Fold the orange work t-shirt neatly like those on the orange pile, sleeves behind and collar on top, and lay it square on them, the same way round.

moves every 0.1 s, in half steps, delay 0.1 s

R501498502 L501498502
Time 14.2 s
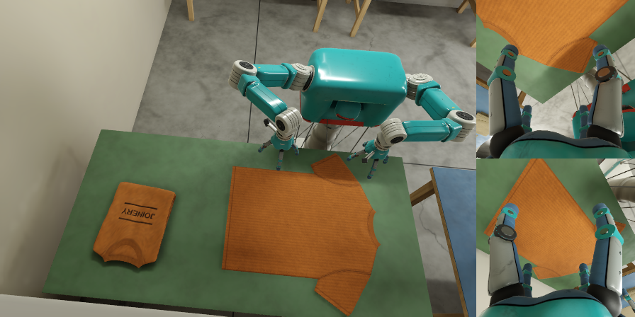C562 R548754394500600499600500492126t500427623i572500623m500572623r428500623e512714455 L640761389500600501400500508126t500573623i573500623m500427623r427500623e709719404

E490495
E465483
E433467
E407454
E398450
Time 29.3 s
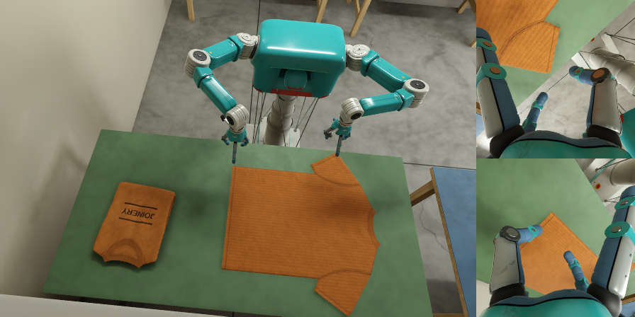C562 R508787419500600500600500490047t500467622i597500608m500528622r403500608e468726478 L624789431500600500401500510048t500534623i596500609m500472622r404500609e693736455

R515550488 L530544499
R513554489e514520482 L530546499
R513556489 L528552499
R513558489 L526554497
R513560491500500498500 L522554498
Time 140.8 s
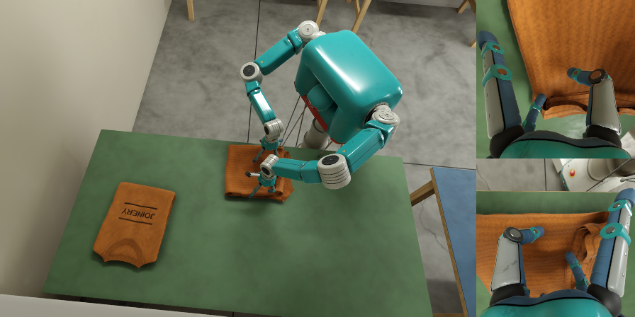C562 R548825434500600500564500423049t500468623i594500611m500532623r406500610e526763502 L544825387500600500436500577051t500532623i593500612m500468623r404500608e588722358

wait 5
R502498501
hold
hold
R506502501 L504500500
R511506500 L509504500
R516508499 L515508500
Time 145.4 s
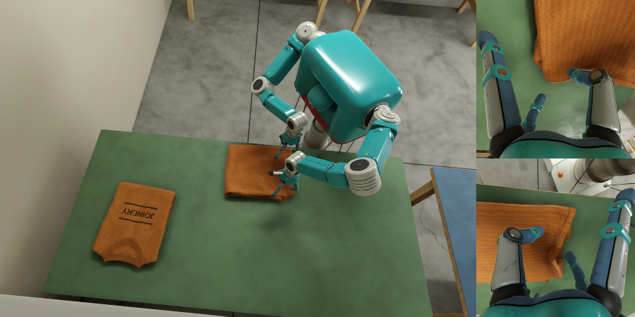C562 R571810433500600500570500429049t500468623i594500611m500532623r406500610e541777495 L566810384500600500430500571051t500532623i593500612m500468623r404500608e605708347

hold
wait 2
R496498505500498500500 L499498502
R488496508 L495498506500504500500
R479494512500498500500 L491500511500508500500
R473494516500498500500e476488520 L487500514500508500500
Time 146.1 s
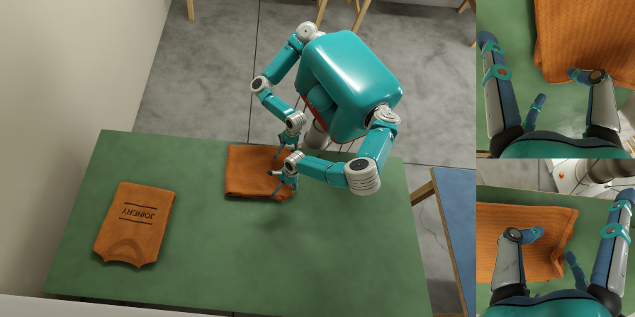C562 R569810434500600500571500429049t500468623i594500611m500532623r406500610e539777497 L565810385500600500431500573051t500532623i593500612m500468623r404500608e604708348

R469494519500496500500e465478524 L486500516499510502500
R466494522e466480526 L485500518499512502500
R464494521500496500500 L485502518500512500500
R463494518500496500500 L485502518500510500500
R463496518500496500500e473482525 L485504518500510500500
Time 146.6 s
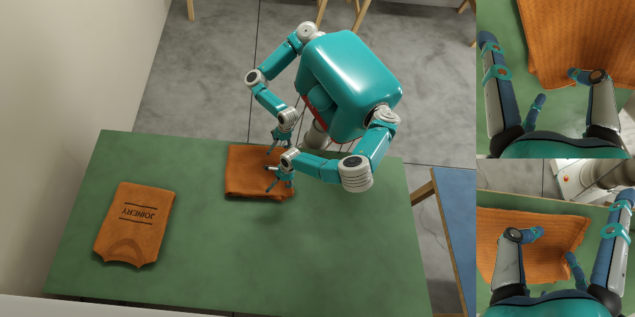C562 R559809439500600500573500432049t500468623i594500611m500532623r406500610e531773504 L561811389500600500439500579051t500532623i593500612m500468623r404500608e599710351

R463496518500496500500e468472527 L487504518500512500500
R462494516e473476525 L488504517500512500500
R463494514500496500500 L490504517500512500500
R463496514500496500500 L490506517500510500500
R463498514500496500500 L490506517499510502500
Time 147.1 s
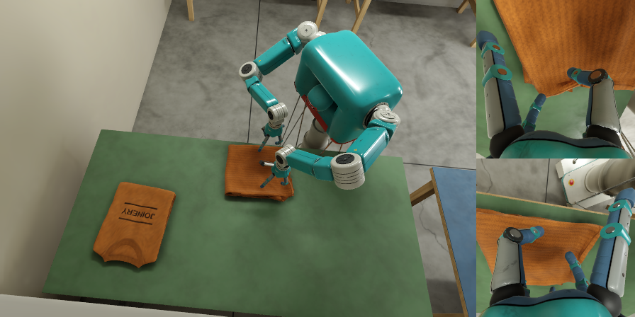C562 R549808443500600500576500435049t500468623i594500611m500532623r406500610e525768511 L557813394500600500448500585051t500532623i593500612m500468623r404500608e594712354

R461498513500494500500 L492510518500508500500e477506521
R461498513500492500500 L493512521500508500500e477508521
R461498513500492500500 L493514521500506500500
R461498513500492500500 L493516521500506500500
R460496510500492500500 L494518519499506502500
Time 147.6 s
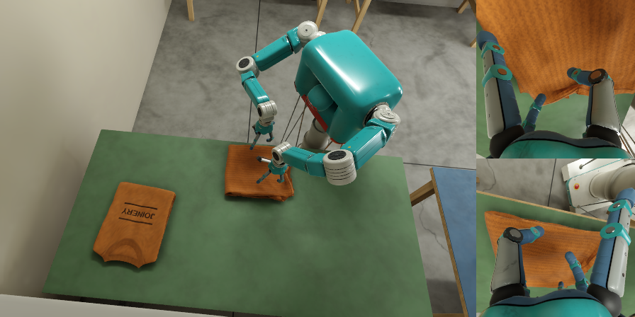C562 R538808447500600500580500439049t500468623i594500611m500532623r406500610e521765517 L555817399501600500454500589051t500532623i593500612m500468623r404500608e589715359

R461496509500492500500 L494522517499506502500
R459498508500490500500 L499524513500504500500
R458498505499488502500 L500526509500504500500
R458498501499488502500 L505530504
R459498499500486500500 L509534504
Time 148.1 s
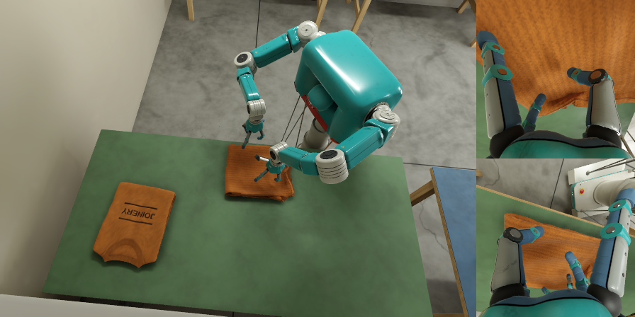C562 R526808448500600500585500447049t500468623i594500611m500532623r406500610e519762520 L553824403500600500458500591051t500532623i593500612m500468623r404500608e585721362

R467496496500486500500 L517526501
R475496493500488500500 L522514499
R482496492500490500500 L534506498
R484498491499490502500 L546502497
R486498492499492502500 L548500496
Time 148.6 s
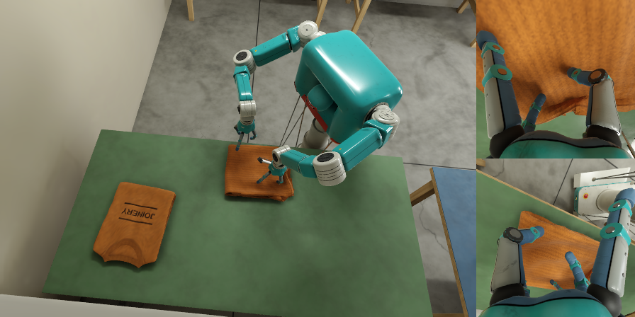C562 R518808447501600500590500457049t500468623i594500611m500532623r406500610e518759519 L559830402500600500458500591051t500532623i593500612m500468623r404500608e586723360

R490498493500494500500 L548500496
R493498492500494500500 L550500496e513498486
R493498492500492500500 L552500497e513498486
R492496494500492500500 L550500496e513500486
R494496495500494500500 L544500496
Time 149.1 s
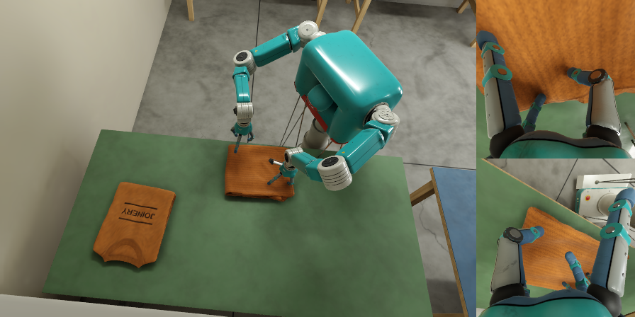C562 R515808445500600500593500464049t500468623i594500611m500532623r406500610e518758516 L573831401500600500458500591051t500532623i593500612m500468623r404500608e590723356

R494498493500494500500 L532494497
R494498493499494502500 L521486497
R494496495499494502500 L513470495
R494496495500494500500 L507456494
L501454494500496500500
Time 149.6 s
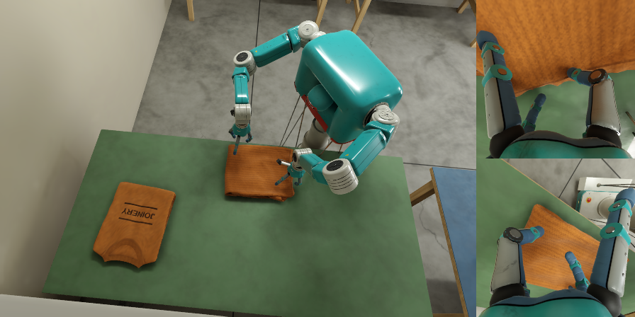C562 R513808443500600500595500469049t500468623i594500611m500532623r406500610e519757515 L579826400500600500458500591051t500532623i593500612m500468623r404500608e594718353

R499498497500498500500 L496460494500490500500
L492464494500488500500
R501498498500498500500 L486464492500486500500
R501496498 L480466491500486500500e508470501
R500496500500498500500 L474468490500486500500
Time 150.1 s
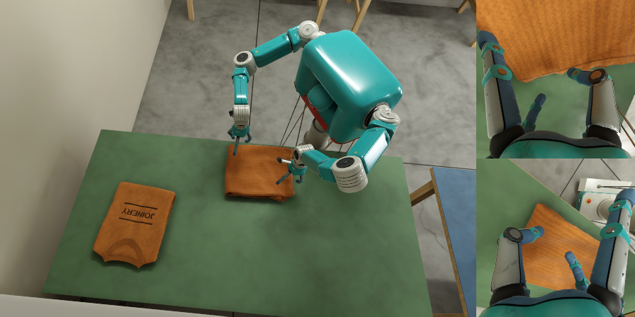C562 R512808442500600501596500472049t500468623i594500611m500532623r406500610e519757514 L576817398500600500449500586051t500532623i593500612m500468623r404500608e598710351

R500498500 L467468490500486500500
R500498500500498500500 L464470488500486500500
L464474488500488500500
L465478491500490500500
L470484493500492500500
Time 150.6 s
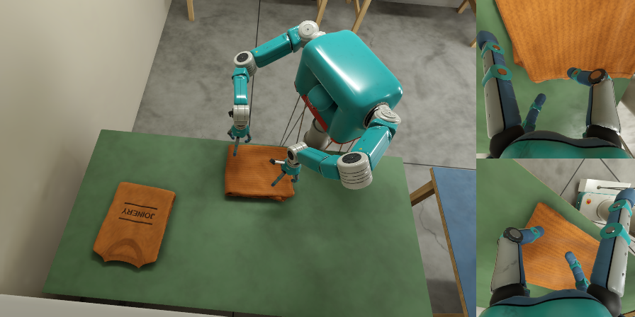C562 R512808442500600501596500473049t500468623i594500611m500532623r406500610e519757513 L567809395500600500439500579051t500532623i593500612m500468623r404500608e599706352

R502498501499498502500 L478488495500494500500
L490492498
R502496501500500500500 L498496499
hold
hold
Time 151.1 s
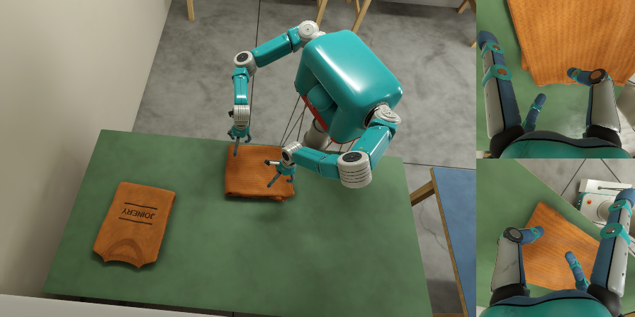C562 R512808442500600500596500474049t500468623i594500611m500532623r406500610e519757514 L563808394500600500436500577051t500532623i593500612m500468623r404500608e599706352

R502498501
hold
hold
L502498501
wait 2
L502498501 B500500495
B500500482
L501498503 B500500463
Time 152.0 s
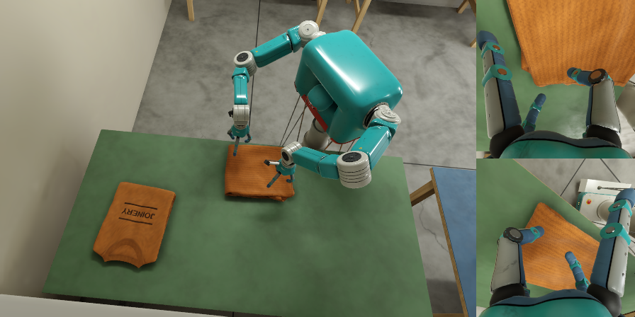C562 R511808443500600500596500472049t500468623i594500611m500532623r406500610e520757515 L562808394500600500438500578051t500532623i593500612m500468623r404500608e596706353

R500496504 B500499450
R499498504 B500497449
B500495457
B500494473
hold
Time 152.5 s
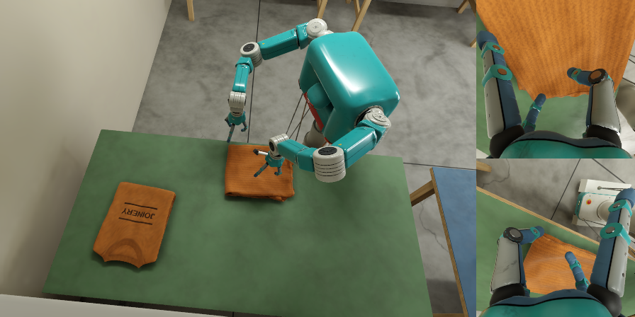C562 R508808461500600500590500457049t500468623i594500611m500532623r406500610e527757530 L550808404500600500451500587051t500532623i593500612m500468623r404500608e578706357

R505496497 L504496499
hold
hold
hold
hold
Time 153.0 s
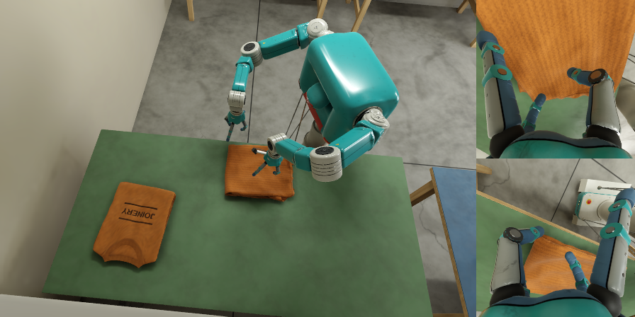C562 R507808460500600500590500457049t500468623i594500611m500532623r406500610e527757530 L549808404500600500451500587051t500532623i593500612m500468623r404500608e577706357

R502496500
hold
hold
R502498500 B500500500
R502506500e498504501 L502508500e507536481
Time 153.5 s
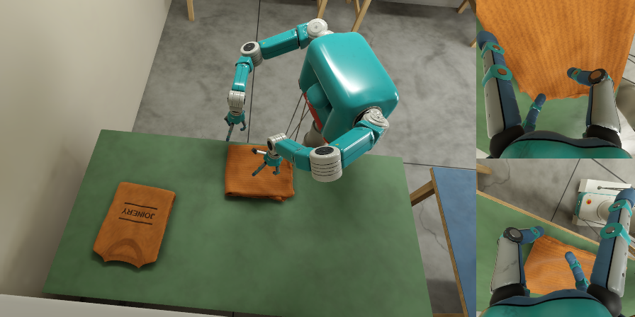C562 R507808460500600500590500457049t500468623i594500611m500532623r406500610e526757530 L549808404500600500451500587051t500532623i593500612m500468623r404500608e576706357

R500524500e493512502 L500524500e514582460
R502538500e493524502 L504538499e520610455
R504540499e494528500 L504540501e518614461
R502538500e494528500 L501538502e518608470
R500526502e493518502 L500526500e517594475
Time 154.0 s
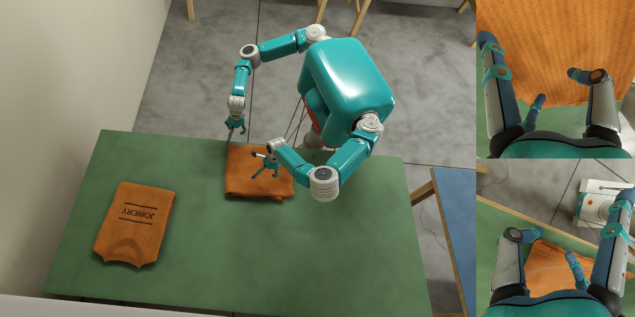C562 R507818460500600500590500457049t500468623i594500611m500532623r406500610e525762530 L549818404500600500451500587051t500532623i593500612m500468623r404500608e581733347

Re496504501 Le513566483
R502496500
hold
hold
hold
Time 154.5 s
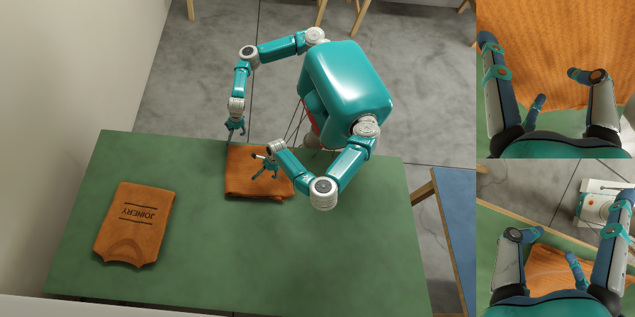C562 R507819460500600500590500457049t500468623i594500611m500532623r406500610e525763530 L549819404500600500451500587051t500532623i593500612m500468623r404500608e583741345

R500496498t500499500m500501500 L495496497500496500500t500501500
R501494496500498500500 L484494492500490500500
R498494491500496500500 L472492487500484500500
R497494489500494500500 L465490485500482500500
R497492487500494500500 L459490483500478500500
